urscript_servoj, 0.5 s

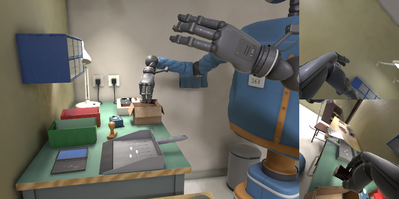R joints -32 59 46 108 100 -75 -51, 342 -495 148, 6 6 -100, 70 71 8, 30, tips 17 23 124, 25 68 125, 6 70 125, -14 43 56. L joints 28 14 -19 127 41 -32 70, 495 33 425, 18 -98 11, -90 -21 -38, 96, tips 17 13 122, 29 -106 124, 6 -107 125, -18 -107 121. Torso joints 371. Camera 823 418 394, -46 -86 -23, -88 47 0
servoj([-0.5575, 1.0249, 0.8069, 1.8887, 1.7466, -1.3107, -0.8974]) # right
rq_move(175) # right
set_thumb([0.017, 0.023, 0.124]) # right
set_index([0.025, 0.068, 0.125]) # right
set_middle([0.006, 0.070, 0.125]) # right
set_ring([-0.014, 0.043, 0.056]) # right
servoj([0.4811, 0.2519, -0.3345, 2.2163, 0.7173, -0.5532, 1.2168]) # left
rq_move(0) # left
set_thumb([0.017, 0.013, 0.122]) # left
set_index([0.029, -0.106, 0.124]) # left
set_middle([0.006, -0.107, 0.125]) # left
set_ring([-0.018, -0.107, 0.121]) # left
set_torso([0.371])

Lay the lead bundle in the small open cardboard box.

servoj([-0.6302, 0.8907, 0.9237, 1.9956, 1.5333, -1.2136, -0.5842]) # right
rq_move(214) # right
set_thumb([0.019, 0.043, 0.119]) # right
set_index([0.025, 0.059, 0.123]) # right
set_middle([0.006, 0.060, 0.122]) # right
set_ring([-0.013, 0.043, 0.056]) # right
